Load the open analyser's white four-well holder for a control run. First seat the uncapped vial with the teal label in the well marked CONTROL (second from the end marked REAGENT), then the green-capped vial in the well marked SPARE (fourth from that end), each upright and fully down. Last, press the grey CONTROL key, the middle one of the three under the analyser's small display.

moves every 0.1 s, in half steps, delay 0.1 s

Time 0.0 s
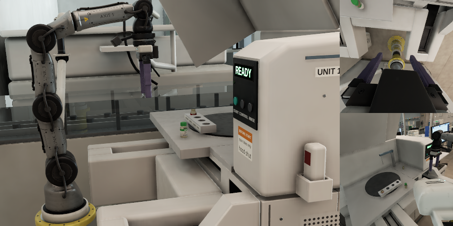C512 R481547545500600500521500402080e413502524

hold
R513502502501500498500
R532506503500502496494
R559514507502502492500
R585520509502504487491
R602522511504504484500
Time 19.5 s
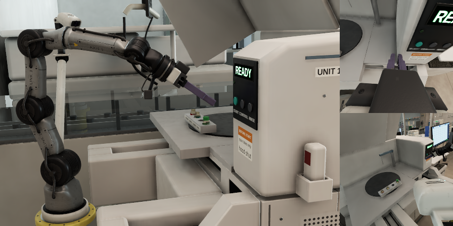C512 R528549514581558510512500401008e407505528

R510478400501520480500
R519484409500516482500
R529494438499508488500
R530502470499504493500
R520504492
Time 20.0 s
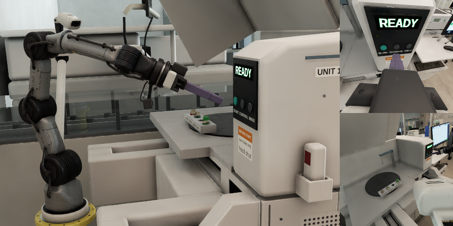C512 R532544490590544497497500400000e413506528

hold
R500500500
hold
R502500501
R511504501
R521508502500502500500
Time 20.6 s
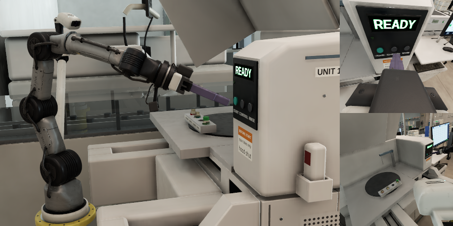C512 R534544489591542496496500400000e415507527

R529510501
R529510501500502500500
R521506502
R514502503
R513500502500498500500
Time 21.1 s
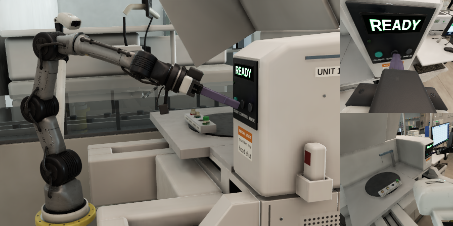C512 R541547489590542495494500400000e420507524

R510500503
R506500501
hold
R504500502
hold
R502500501
R492500498
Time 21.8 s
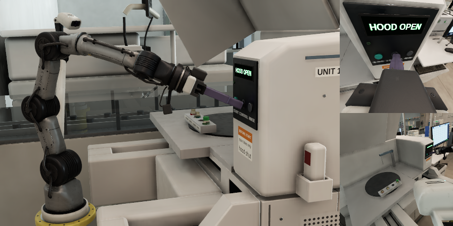C512 R542547489590543496495500400000e421507523

R477498497
R456488498
R440480499500500500540
R435474501500500500540
R438472503500500500540
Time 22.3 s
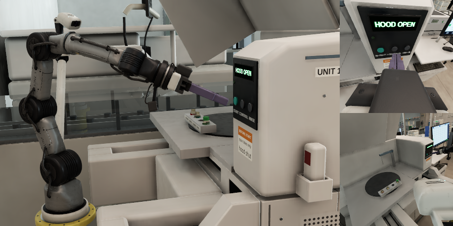C512 R532543489591542496495500400008e414507527

R454478502499500502540
R470488501499500502540
R486496502500500500536
R496498500
hold
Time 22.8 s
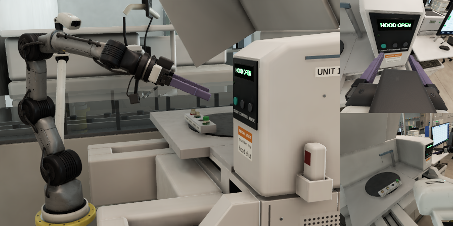C512 R523539489591542496495500400079e406507533

hold
hold
hold
hold
hold
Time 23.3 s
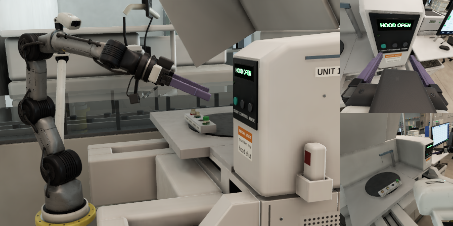C512 R523539489591542496495500400080e406507533

hold
hold
hold
hold
hold
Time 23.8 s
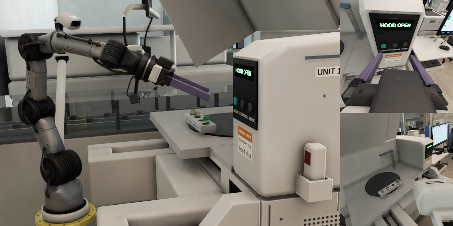C512 R523539489591542496495500400080e406507533

done
